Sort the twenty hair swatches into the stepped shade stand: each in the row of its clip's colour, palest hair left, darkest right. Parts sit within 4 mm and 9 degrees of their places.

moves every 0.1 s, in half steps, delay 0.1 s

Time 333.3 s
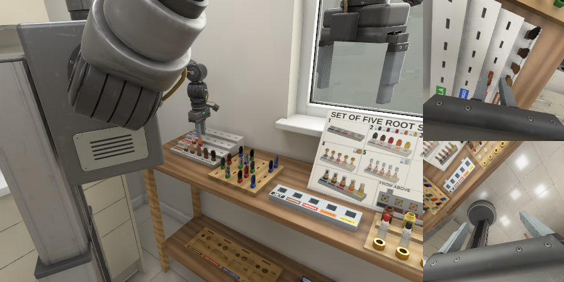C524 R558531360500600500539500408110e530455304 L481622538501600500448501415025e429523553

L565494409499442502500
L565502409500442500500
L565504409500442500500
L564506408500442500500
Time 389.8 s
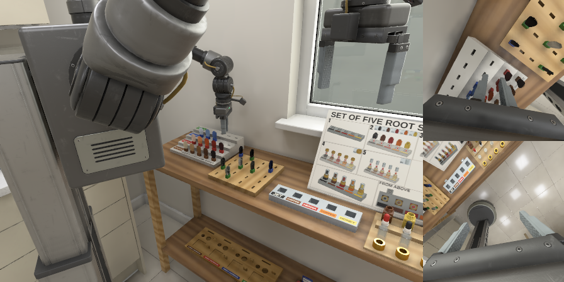C524 R558532360500600500539500408110e529455304 L510617530500600500475500403025e457518545

L572512413501440498500
L572510413500442500500
L575510412498442499500
L574510414500442500500
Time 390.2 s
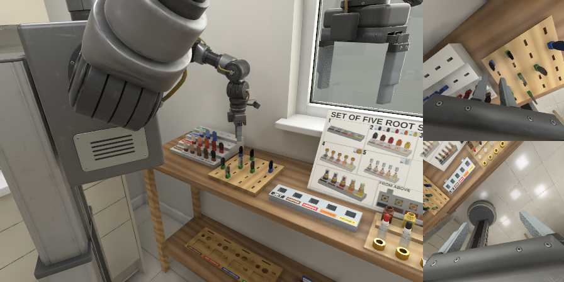C524 R558532360500600500539500408110e530455304 L524619513500600500514500401025e473522535

L575512412500442500500
L574510414501442498500
L570512416501442498500
L566514423501442498500e563514419
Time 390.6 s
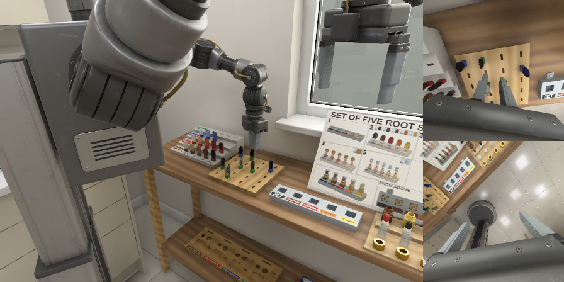C524 R558532360500600500539500408110e530455304 L539622495500600500552500415025e487528522

L556518434500450500500e554506423
L546516446500464500500e539506435
L534514462500478500500
L519514477
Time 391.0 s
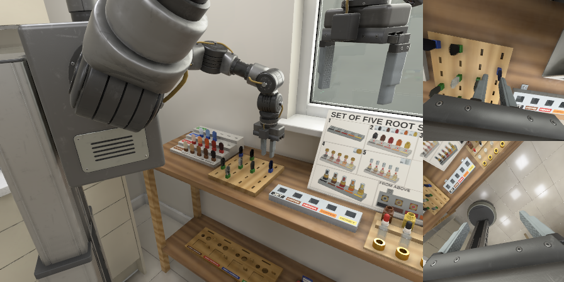C524 R558532360500600500539500408110e530455304 L549625483499600500575500434025e498530506

L509510489
L503506495
hold
hold
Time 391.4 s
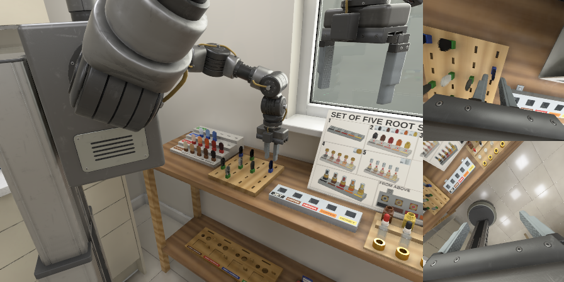C524 R558532360500600500539500408110e530455304 L551627480500600500577500436025e501532502

L499500502
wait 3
L500530500
L500558500500498500500
L499568502
